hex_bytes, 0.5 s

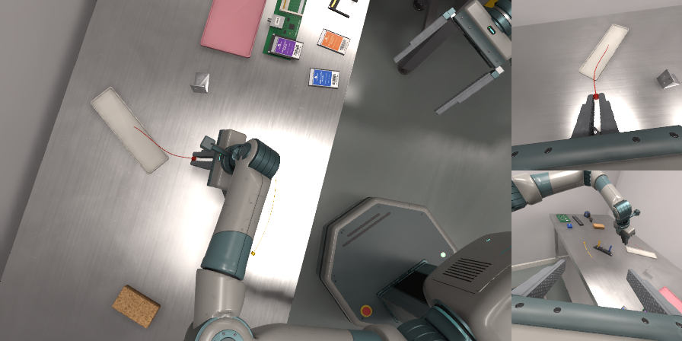R 345 794 279, -71 46 -53, -64 -10 76, 128. L -143 975 145, -57 81 13, 22 0 98, 11. Camera 1098, 0 99 12, 100 0 0

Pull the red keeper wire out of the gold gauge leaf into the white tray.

803800804800800800000B3B750BAD6357FAA5EFFC
